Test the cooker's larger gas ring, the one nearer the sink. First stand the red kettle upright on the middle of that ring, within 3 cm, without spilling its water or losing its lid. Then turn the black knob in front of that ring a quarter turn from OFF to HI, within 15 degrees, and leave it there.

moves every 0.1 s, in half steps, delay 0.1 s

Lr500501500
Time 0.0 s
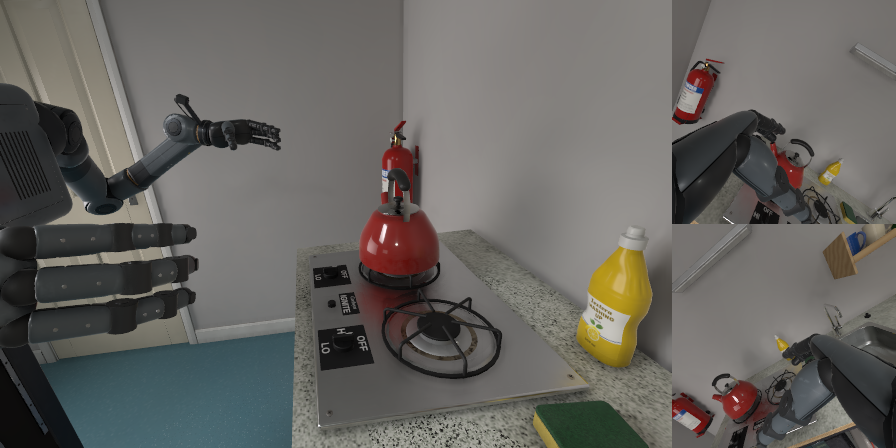C521 R460525307527533590596499472096t517487622i529606624m506607625r482607621e352563274 L454518447565531431425510434096t517513622i529394624m506393625r482393621e328552472

L506500499504500501500t500495502i499506501m500506500r501506500
L517500496508500501500t500489502i499511501m500512500r501512500
L535502492516500500500i499511501m500512500r501512500
L554504487526502501500t500489500i499512500m500512500r501512500
L567504482532502502500t500490500i500505500m500505500r500505500
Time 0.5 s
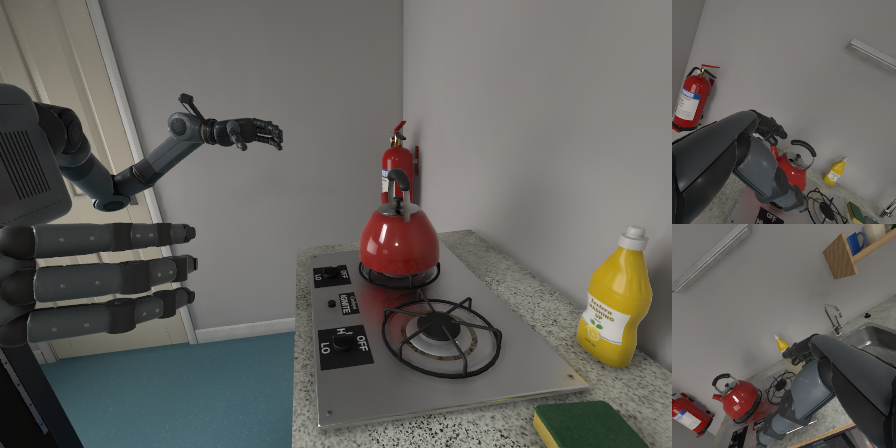C521 R460525307527533590596499472096t517487622i529606624m506607625r482607621e352563274 L459519446565537434425516436080t517502624i528406625m506405625r483406621e332551475

L575504481536502501500t500497500i500504500m500505500r500505500e584476535
L575506481536502501500t500499500i500499500m500501500r500503500e587474527
L575506479538502501500t500490500i500507500m500504500e588470523
L575504479538500501500t500499500i500502500e587470517
L575504479538500501500t500494500i500504500m500503500r500501500e588470509
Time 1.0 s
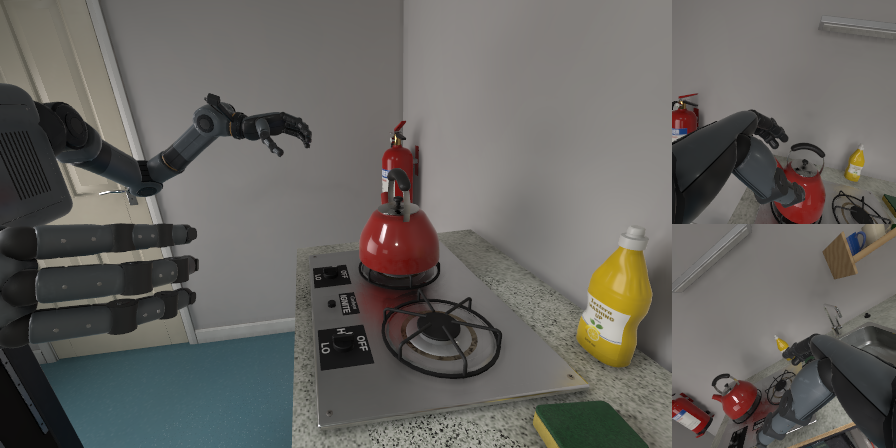C521 R460525307527533590596499472096t517487622i529606624m506607625r482607621e352563274 L479521441562558448423535447063t517492624i527414625m506412625r484412621e354544484

L575506479536502503500t500502500i500499500m500501500e585472501
L575506479536502503500e583472494
L575506479538502501500e582474488
L575506477538502501500e579476482
L575508477538502501500e578476476
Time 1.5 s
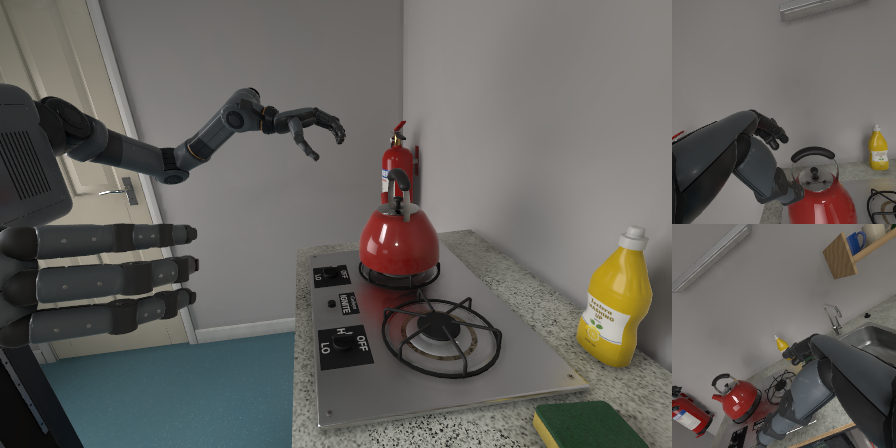C521 R461525307527533590596499472096t517487622i529606624m506607625r482607621e352563274 L499523436561574470421549463063t517493624i527414625m506413625r484413621e377536484

L575508477538502501500e574476471
L575508477536502501500e571478467
L573508477536502501500e569476462
L565508478532502502500e559478463
L553506480526502501500e546482468
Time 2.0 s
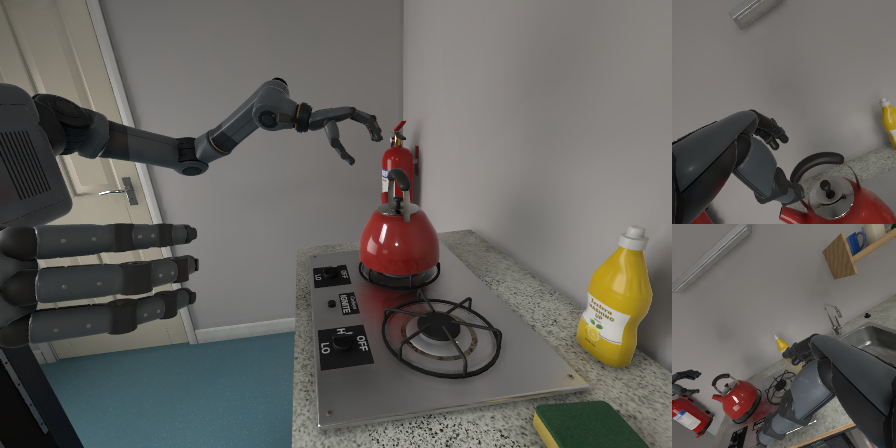C521 R461525307527533590596499472096t517487622i529606624m506607625r482607621e352563274 L520526432559581496420557483063t517493624i527414625m506413625r484413621e397529477

L540504487520502501500
L527504491514502500500
L513502494
L504500499502500498500
L500502500
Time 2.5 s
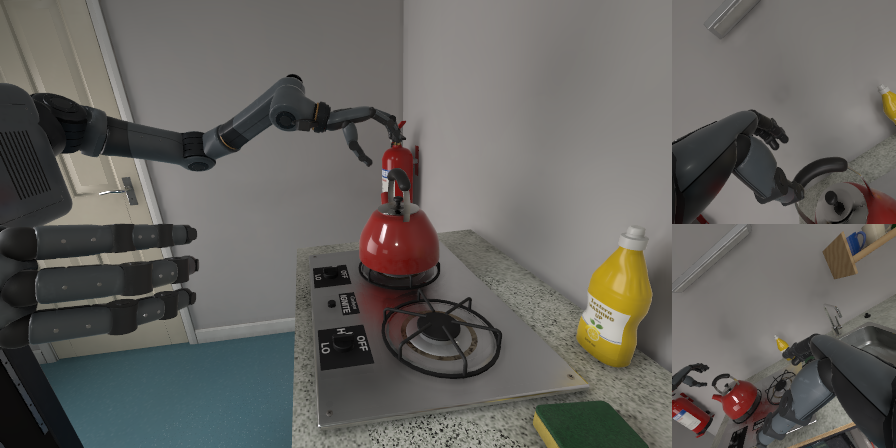C521 R461525307527533590596499472096t517487622i529606624m506607625r482607621e352563274 L528527430558581506419559492063t517493624i527414625m506413625r484413621e406526471

hold
hold
hold
L508512499t500499500i500503500m500503500r500503500
L516526500500502502500t500497500i500504500m500505500r500505500
L526544501i500504500m500505500
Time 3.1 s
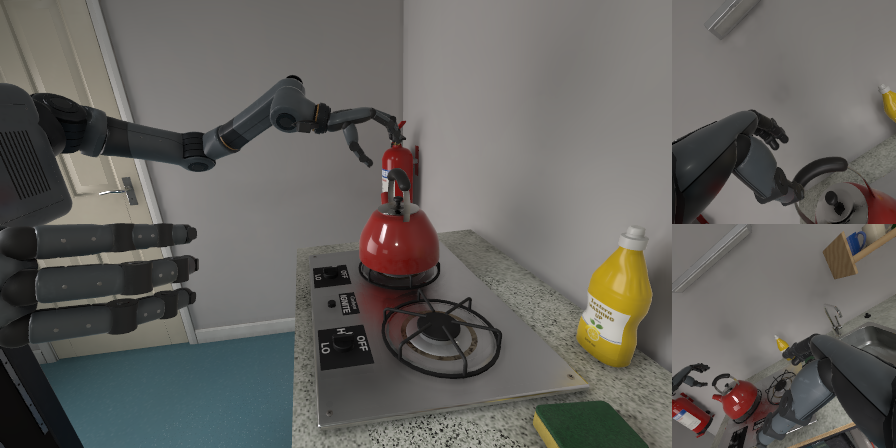C521 R460525307527533590596499472096t517487622i529606624m506607625r482607621e352563274 L529528430559581506420559492062t517493624i527414625m506414625r484413621e406526470

L534554500500502500500i500505500m500505500r500505500
L538558501t500497500i500505500m500505500r500505500
L538554503i500505500m500505500r500505500
L530542504t500497500i500505500m500505500r500505500e511512477
L520530503t500497500i500505500m500505500r500505500e508510481
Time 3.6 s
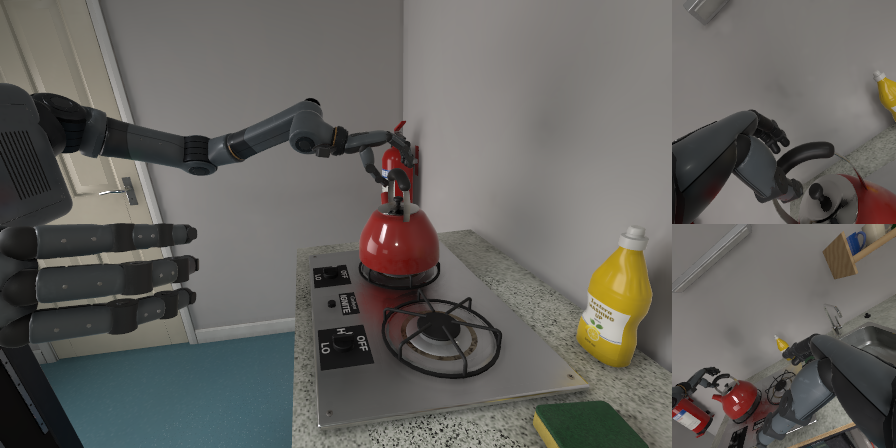C521 R461525307527533590596499472096t517487622i529606624m506607625r482607621e352563274 L538541430558581505419558493050t517489624i526422625m506422625r485421621e409528465

L510516501t500496500i499506500m500505500r500505500e503506490
Lt500496500i499506500m500505500r500505500
Lt500495500i499506500m500505500r500505500
Lt500495500i499506500m500505500r500505500
Lt500494500i499506500m500505500r500505500
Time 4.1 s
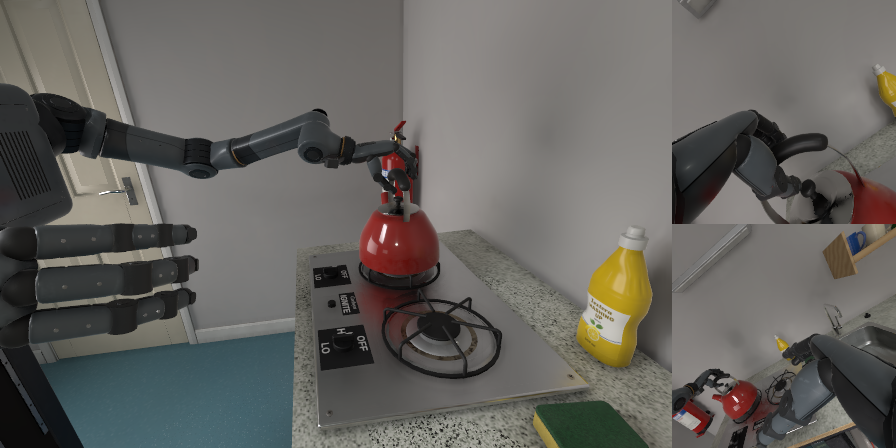C521 R461525307527533590596499472096t517487622i529606624m506607625r482607621e352563274 L540546430558581505419559493037t517483624i526430625m506430625r485429621e411529463

Lt500494500i499506500m500505500r500505500
Lt500494500i499506500m500505500r500505500
Lt500494500i499506500m500505500r500505500
Lt500494500i499506500m500505500r500505500
Lt500493500i499507500m500505500r500505500
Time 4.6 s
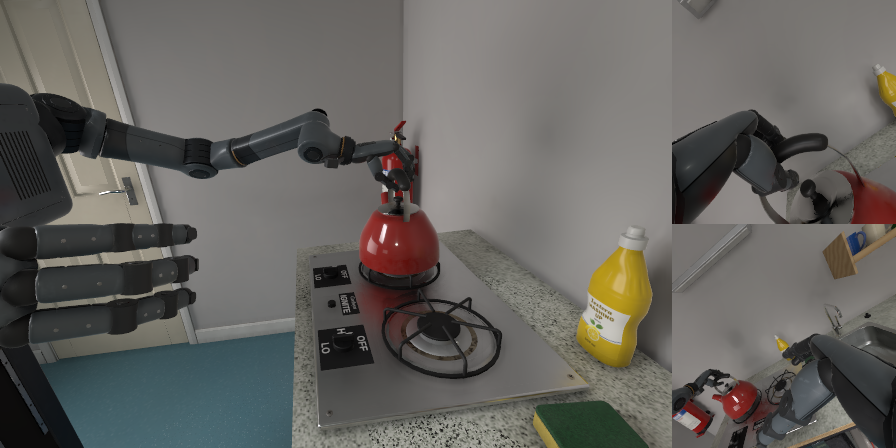C521 R461525307527533590596499472096t517487622i529606624m506607625r482607621e352563274 L540546430558581506419559493020t517475624i525439625m506437625r486437621e411529463

Lt500493500i499507500m500505500r500505500
Lt500493499i500502499m500506499r500505500
Lt500493500m500506500r500505500
L498502500500502500500t500498500i500505499m500501500r501506500
Lt501485494i499513496m500502498r501508500
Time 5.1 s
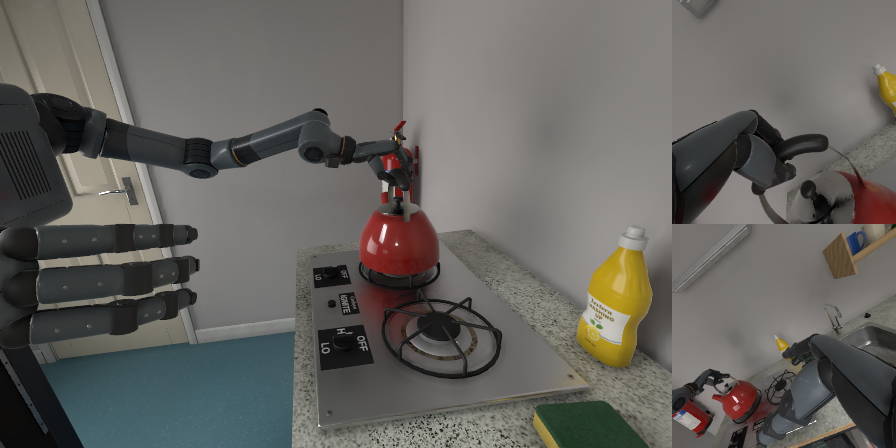C521 R461525307527533590596499472096t517487622i529606624m506607625r482607621e352563274 L541546430558581506419558493004t517466624i524445625m506446624r487444621e411529463

Lt503471486i498522491m500506496
Lt505462478i498530485m500510494
L498490500500500500500t505466481m500507496r500502499
L498478500t505469483r501506497
L499458496t505470484e507474509
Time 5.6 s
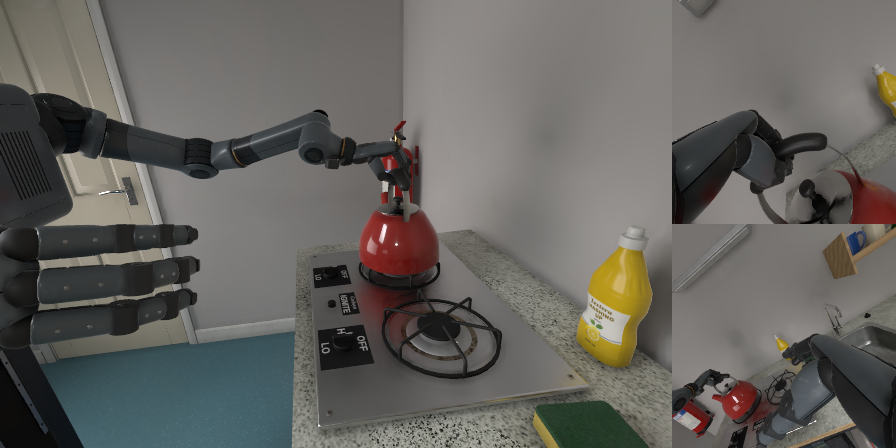C521 R461526307527533590596499472096t517487622i529606624m506607625r482607621e352563274 L541546430558581505419558493000t517459621i524447625m506452621r487451622e411529463

L498436488i498524488r501507496e511458511
L496430465500506500500
L496434439500510500500
L500458419500510500500e527470475
L508478408500512500500e531472466
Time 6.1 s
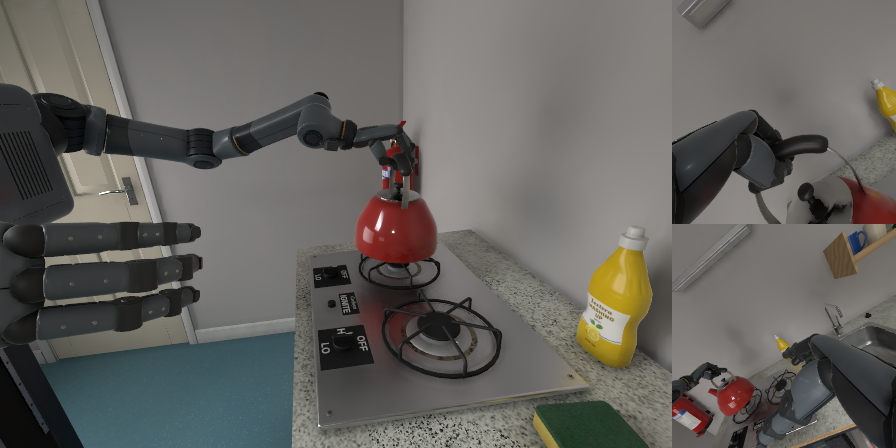C521 R461525307527533590596499472096t517487622i529606624m506607625r482607621e352563274 L542535424559581503419559496000t517459621i524448625m506452620r487453620e414523463

L508492404500514502500e530482457
L506490406500514502500
L504488404500514500500e530476451
L502488405500512500500e528472451
L502488405500512500500e527474447
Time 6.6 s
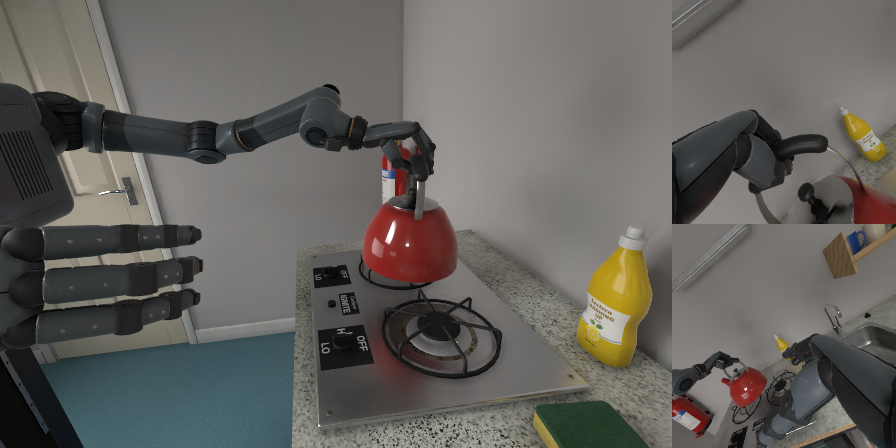C521 R461526307527533590596499472096t517487622i529606624m506607625r482607621e352563274 L545534399559581495419559505000t517459620i524448624m506452620r487453620e422517451

L504490406502514502500e523470442
L504490408502514502500t505470485i498525487e524466437
L503492416500512500500e520470438
L500506434500510500500e513482447
L500516456e507484461
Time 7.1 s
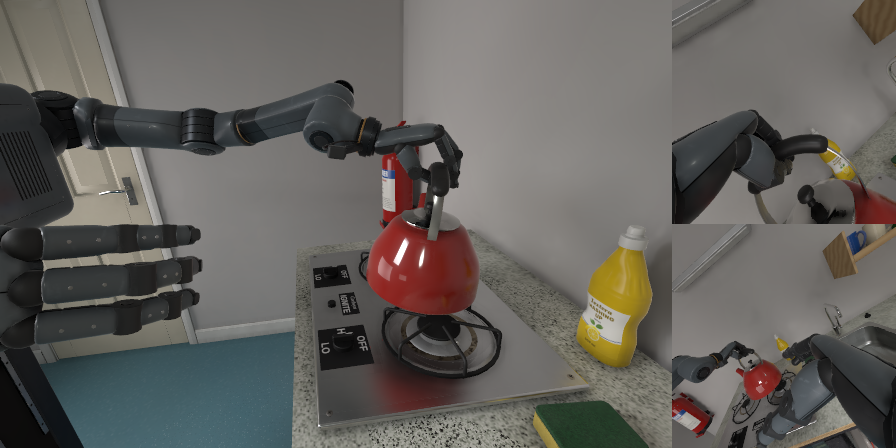C521 R461526307527533590596499472096t517487622i529606624m506607625r482607621e352563274 L548534374558581489421559515000t517459620i524449624m506452620r488454620e428511436

L497516479502502502500e503490478
L494510497e501500492
Le500498500
L492492503
hold
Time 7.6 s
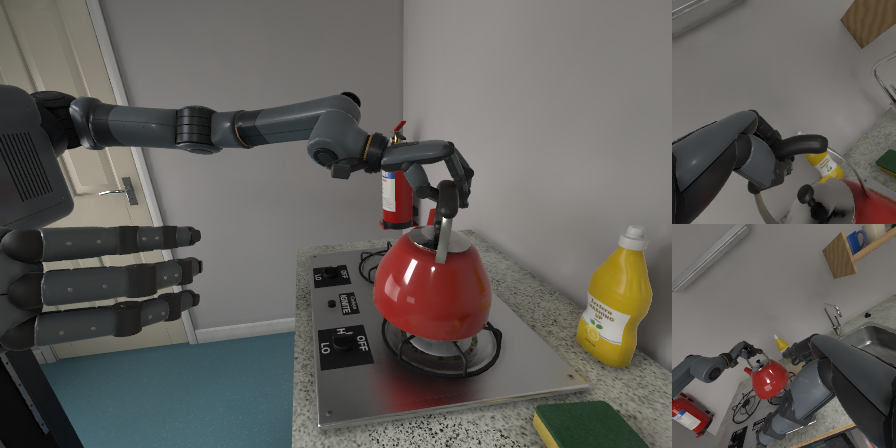C521 R461526307527533591596499472096t517487622i529606624m506607625r482607621e352563274 L549540367557581487421559517000t517459621i524450624m506452620r488454620e429510429

hold
L492496499
L492502501
L492508501
L494512499
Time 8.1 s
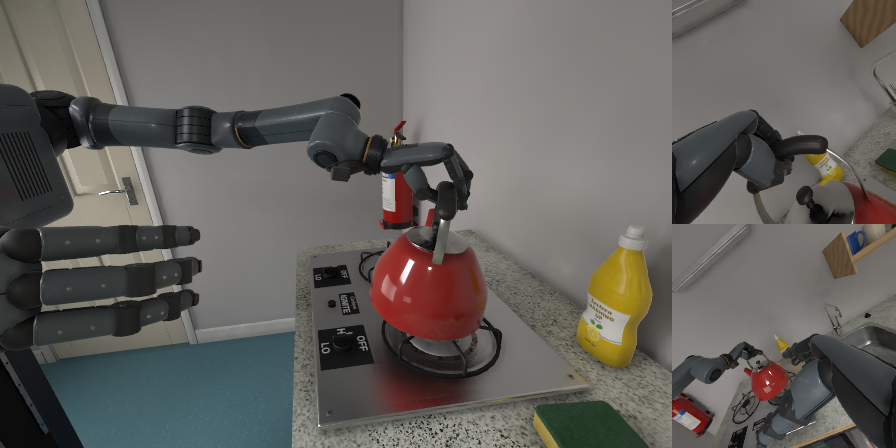C521 R461526307527533590596499472096t517487622i529606624m506607625r482607621e352563274 L549541367557581487421559518000t516458620i524450624m506452620r488455619e429510429

L494512499502500502500
L494510501
L492504503
L492502503t507471485r500504498
hold
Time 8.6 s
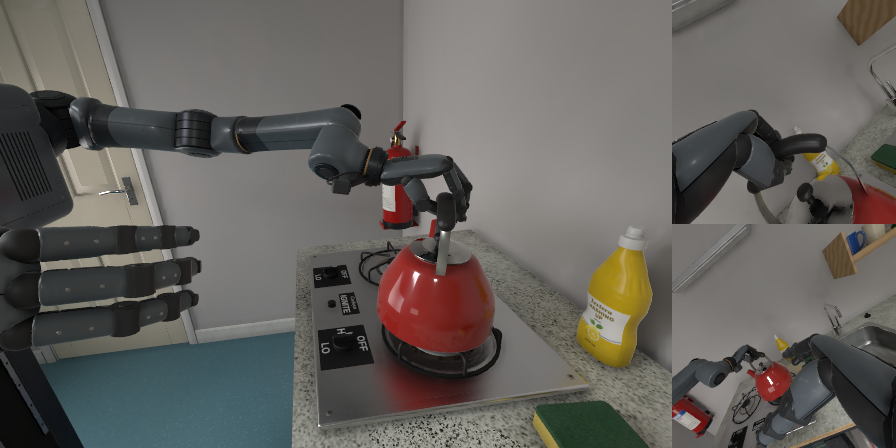C521 R461526307527533590596499472096t517487622i529606624m506607625r482607621e352563274 L549546367557581487421559518000t516458621i524450624m506452620r488455619e428512429

L498496500
hold
hold
L498506502500500500500t505477490i499518492m500502499r500503499
L498510502t501492498i500506498m500501500r500501500
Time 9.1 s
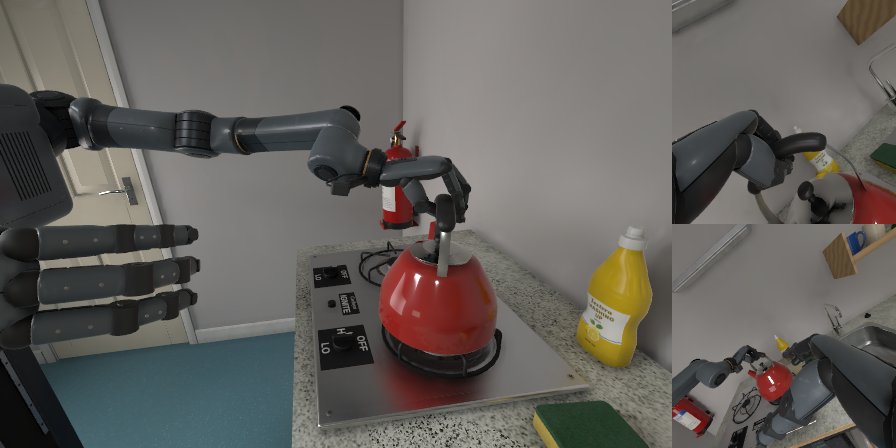C521 R461526307527533590596499472096t517487622i529606624m506607625r482607621e352563274 L548546367557581487421559518000t517459621i524450624m506452620r488455619e428512429

Lt500501500i500500499m500499500r500499500
Lt500501500i500499500m500499500r500497500
Lt500501500i500498500m500498500r500497500
L500502500t500502500i500498500m500497500r500497500
Lt500506500i501492500m500491501r499492501
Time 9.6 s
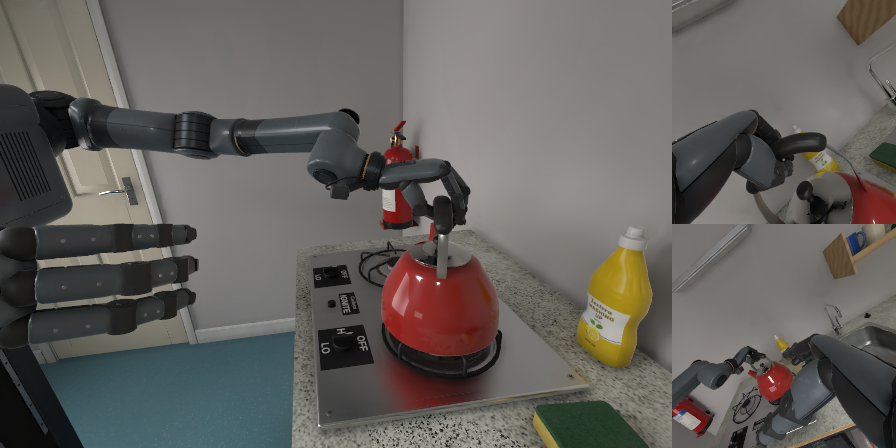C521 R461525307527533590596499472096t517487622i529606624m506607625r482607621e352563274 L548547367558581487421559517000t517461621i524448625m506451621r487454619e428513428

Lt500516501i501484500m500484502r498480502
Lt500521502i502480500m500481503r498476502
Lt500522502i502480500m500479503r498476501
Lt500518501i502483500m500481502
Lt500510501m500487501r499488500
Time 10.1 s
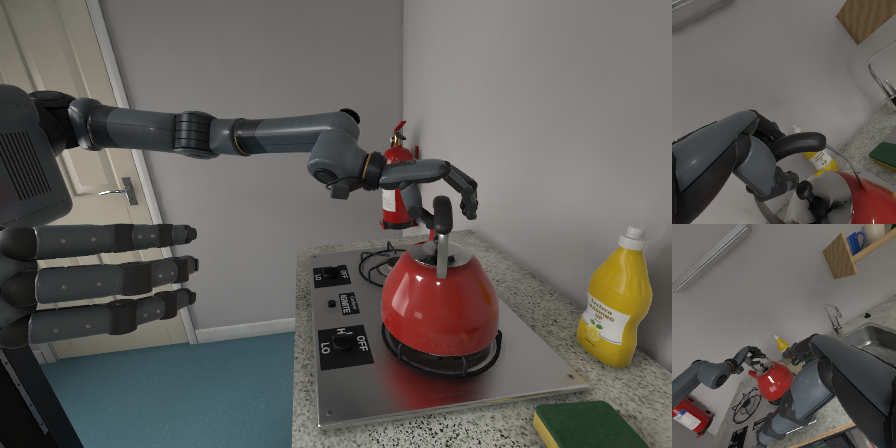C521 R461525307527533590596499472096t517487622i529606624m506607625r482607621e352563274 L548547367557581487421559518037t517482623i526427624m506430624r485428621e428513428

Lt500509500m500493500
Lt500509500
Lt500510500r500498500
Lt500510500
R503502504498500502500t500504501i500496501m500495500r500495500 L496502501t499511500
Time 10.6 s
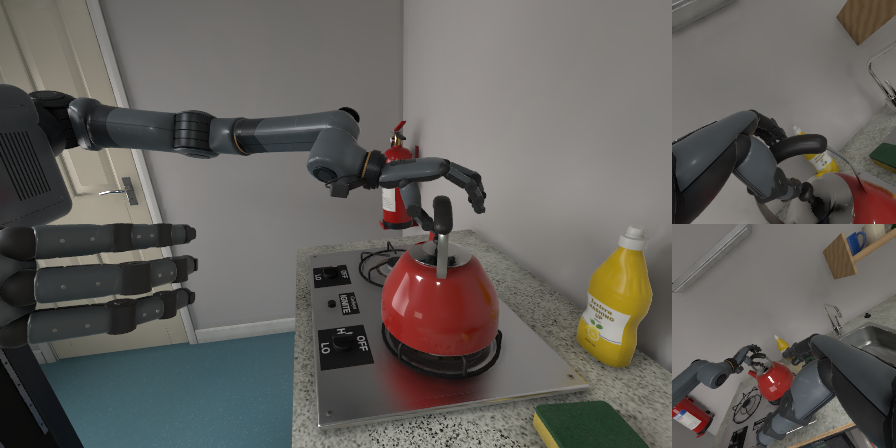C521 R460525307527533590596499472096t517487622i529606624m506607625r482607621e352563274 L548547367557581487421559518054t517487623i527417624m506416625r484417621e428512428

R507508511496504503500t500510502i499490501m500489500r501490500 L487490504
R515518522489506507500t500510501i499489501m500488500r501488500 L479476507t500510499
R525528538482510514500t500512501i499488500m500488500r501489500 L470456510t500501500
R532536550475514519500t500511500i499489500m500488500r501488500 L460446517t500495500
R538542553473516521500t500511500i499489500m500488500r501488500 L454448530t500493500
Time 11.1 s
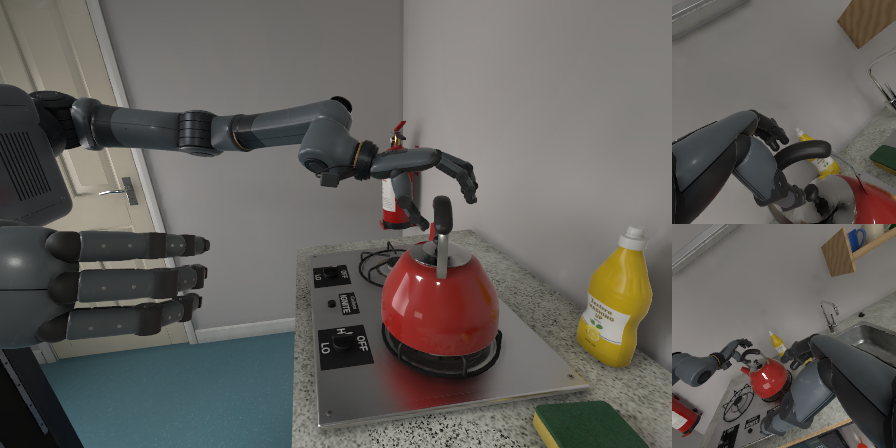C521 R464530311529541586595502468078t517499624i528593625m506594625r483594621e354561270 L544541368557581487421559518065t517498623i527417624m506416625r484416621e428512435

R539544555471516521500t500511500i499488500m500488500r501488500e568478470 L452460546500498500500t500495500e479502572
R539544555471516521500t500511500i499494500m500495500r501494500e581482482 L454474561500496500500
R539544557471516521500t500503500i500495500m500495500r500495500e592482488 L454484573500494500500
R541544556471516521500t500502500i500497500m500496500r500497500e603480497 L454486577500494498500
R542544554471516521500t500503500r500497500e607482512 L454486577500494498500
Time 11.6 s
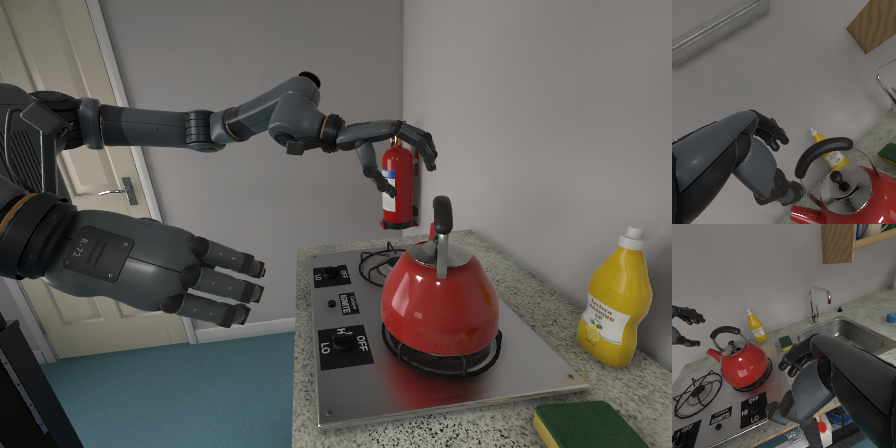C521 R474543326529567568588510453049t517514624i526579625m506580625r484580621e373555264 L531532381559580489421560515058t517491623i527417624m506416625r484416621e421512455

R539544555471516521500t500508499i500495499e610484526 L454486577500494498500
R539544557471514521500t500501500i500499500e611476532 L452486577
R541544558471514521500t499500500e613460532 L452486577500496500500
R541546558471516521500t500498500e612448538 L454486577500494500500
R541546556471516521500e607444550 L454486577500494498500
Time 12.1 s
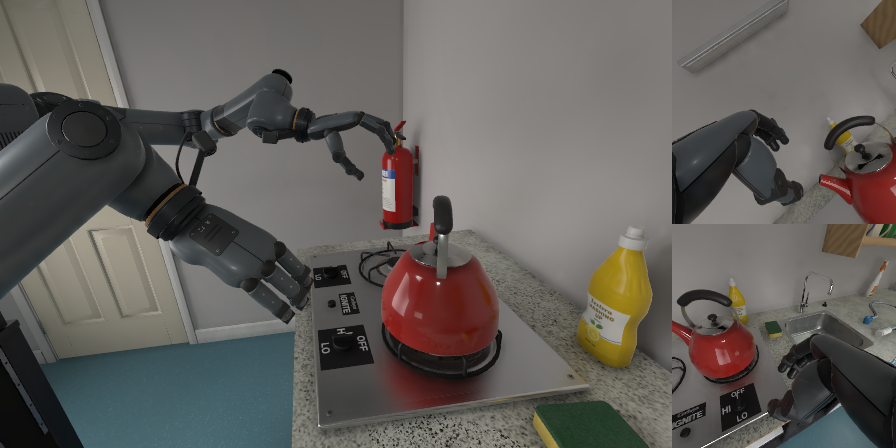C521 R485556340523587544578511438042t517517624i526576625m506576625r485577621e403548271 L518528401561579491422562512058t517491623i527417624m506416625r484416621e408511474

R541546556471514521500e599446565 L452486575500494498500
R541546558471514521500e591446578 L452486575498494498500
R539546557471514519500e580448587 L452486575498494498500
R538544553474514517500e567450591 L454484575500494498500
R532544546478512515500e553452587 L459486565
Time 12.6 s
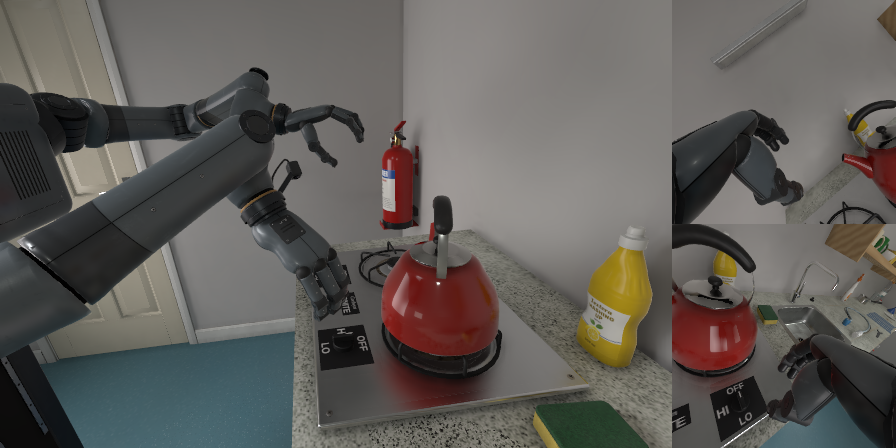C521 R496569354510598516566505425043t517517623i526576625m506576625r485577621e428534289 L506524421563577494423564507058t517491623i527417624m506416625r484416621e391506488

R526548536482510514500e539458577 L470490549500498500500
R519548525489508509500e523470559 L482494528500498500500
R511544511494504503500e512482536 L493498509
R506536503e506490517
R502524500e503494506
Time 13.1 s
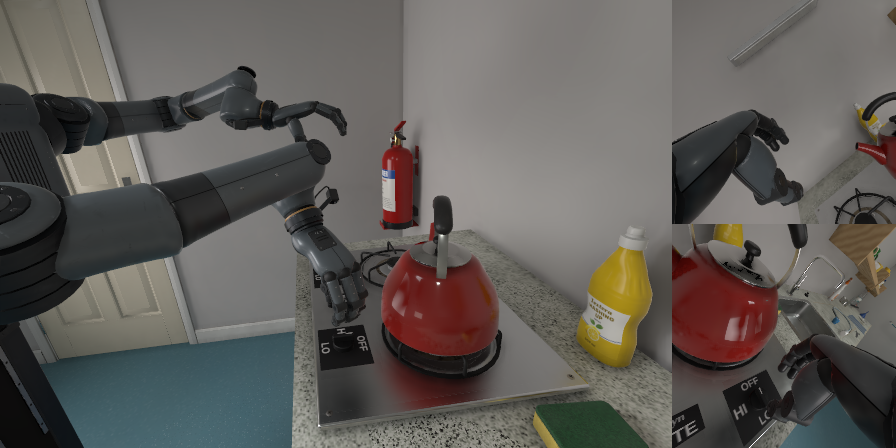C521 R501582363500600500559500419043t517517623i526576625m506576625r485577621e437524308 L499522433564577496424564505058t517491623i527417624m506416625r484416621e380500493

R500514500e502496502
hold
hold
hold
hold
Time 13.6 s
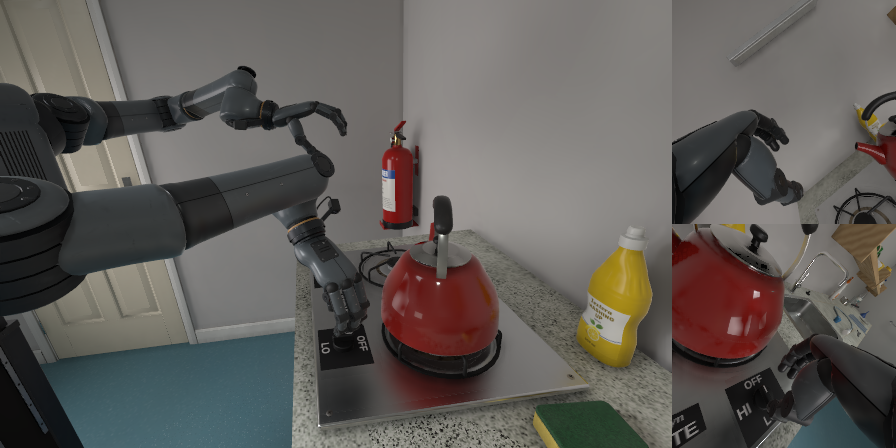C521 R502585363501600500559500419043t517517623i526576625m506576625r485577621e437523309 L499522432564577496423564505058t517491623i527417624m506416625r484416621e380500493

R498512500500500502500t500505500i499495500m500495500r500495500
R498524502e501498506
R498534504t500505500i499494500m500495500r500495500e503496510
R500536502502500500500t500504500i499494500m500495500r500495500e503496510
R498534502t500504500i499494500m500495500r500495500e501498508
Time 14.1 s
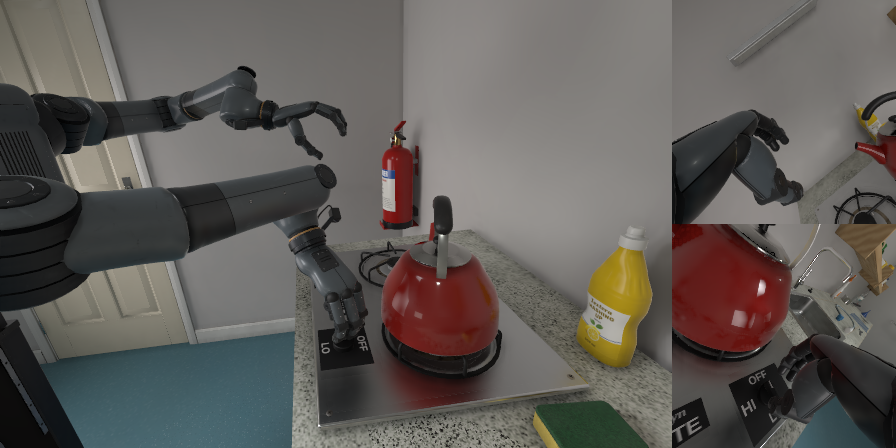C521 R501591363500600500559500420033t517521624i526570625m506571625r485572621e438523310 L499522432564577496423564505058t517491623i527417624m506416625r484416621e380500493

R498524500t500504500i499494500m500495500r500495500e501500506
R500514500t500504500i499494500m500495500r500494500
Rt500504500i500499500m500495500r500494500
Rt500504500m500495500r501494500
R498500502t500504500m500495500r501494500
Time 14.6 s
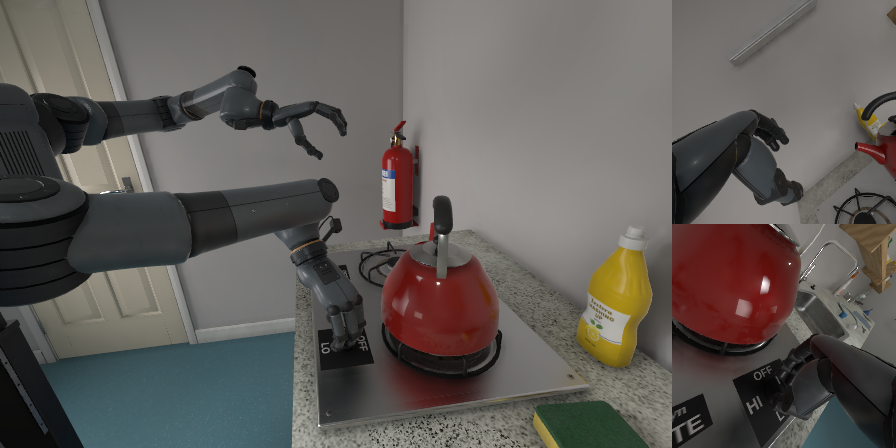C521 R501595363500600501559501419020t517527624i525565625m506563625r486563621e438523312 L499522432564577496423564505058t517491623i527417624m506416625r484416621e380500493

Rt500505500m500495500r501494500
Rt500505500m500495500r501494500
Rt500505500m500495500r501494500
Rt500505500m500494500r500495500
Rt500505500m500495500
